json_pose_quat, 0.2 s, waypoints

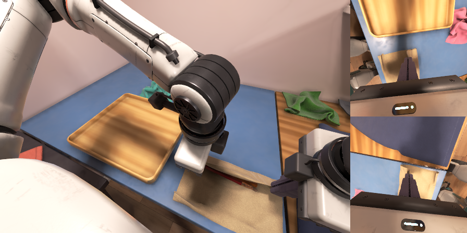R 376 -83 59, 28 4 -96, -95 -12 -28, 2. L 350 102 60, 27 4 -96, 95 12 27, 2. Base. Head 32 42. Camera 141 44 397, 63 39 -67, 53 -85 0
{"right": {"position": [0.376, -0.083, 0.059], "rotation": [0.107, -0.742, 0.655, -0.091], "gripper": 0.002}, "left": {"position": [0.350, 0.102, 0.060], "rotation": [0.090, 0.655, 0.743, 0.104], "gripper": 0.002}, "base": [0.000, 0.000, 0.000], "head": [0.558, 0.733]}

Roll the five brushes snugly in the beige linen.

{"right": {"position": [0.371, -0.084, 0.049], "rotation": [0.113, -0.741, 0.654, -0.102], "gripper": 0.003}, "left": {"position": [0.345, 0.102, 0.049], "rotation": [0.102, 0.654, 0.741, 0.114], "gripper": 0.003}, "head": [0.561, 0.733]}
